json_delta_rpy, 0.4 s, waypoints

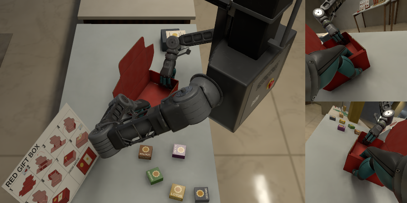R 417 -160 32, -22 4 -97, -18 98 8, 3, tips 16 40 121, 21 58 124, 4 59 124, -12 62 120. L 372 88 31, -22 -9 -97, -7 99 -8, 6, tips 22 -35 124, 22 -57 125, 4 -55 122, -12 -53 121. Base. Camera -321 872 1416, 41 -49 -77, -76 -65 1

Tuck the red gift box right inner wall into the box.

{"right": {"position": {"x": -2.7, "y": 4.2, "z": -4.0}, "rotation": {"roll": 0.9, "pitch": -0.5, "yaw": 0.0}, "grip": 0.00, "thumb": {"thumb_x": -0.1, "thumb_y": 19.7, "thumb_z": -8.1}, "index": {"index_x": -0.9, "index_y": -13.7, "index_z": -5.1}, "middle": {"middle_x": 0.4, "middle_y": -5.5, "middle_z": -2.2}, "ring": {"ring_x": 0.0, "ring_y": -0.6, "ring_z": 0.1}}, "left": {"position": {"x": -1.0, "y": 1.0, "z": -2.3}, "rotation": {"roll": 0.2, "pitch": -0.1, "yaw": 1.0}, "grip": 0.40, "thumb": {"thumb_x": -7.2, "thumb_y": 16.0, "thumb_z": 0.0}, "index": {"index_x": -1.0, "index_y": -18.0, "index_z": 0.0}, "middle": {"middle_x": 0.0, "middle_y": -17.7, "middle_z": 1.9}, "ring": {"ring_x": 0.0, "ring_y": -17.7, "ring_z": 1.0}}, "base": {"forward": -0.1, "left": -0.1, "turn_left": 0.0}}
